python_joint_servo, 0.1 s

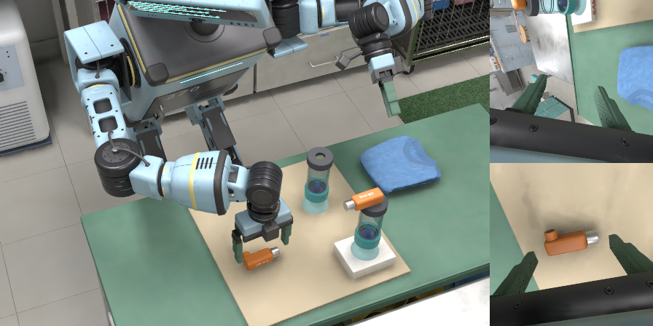R joints 127 17 -85 72 -90 96 -124, 615 -89 58, 0 0 -100, 1 100 0, 104. L joints 138 67 -71 127 -108 81 -56, 538 281 249, 76 -10 -65, -56 40 -72, 68. Torso joints 268. Base. Camera 1535 -617 1446, -61 32 -73, 46 89 1
right.servo_j([2.220, 0.296, -1.487, 1.250, -1.576, 1.667, -2.173])
right.gripper.move(0.104)
left.servo_j([2.403, 1.173, -1.244, 2.225, -1.883, 1.413, -0.969])
left.gripper.move(0.068)
torso.move(0.268)
base.move(0.000, 0.000, 0.000)

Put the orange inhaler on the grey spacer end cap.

right.servo_j([2.190, 0.301, -1.500, 1.259, -1.597, 1.637, -2.168])
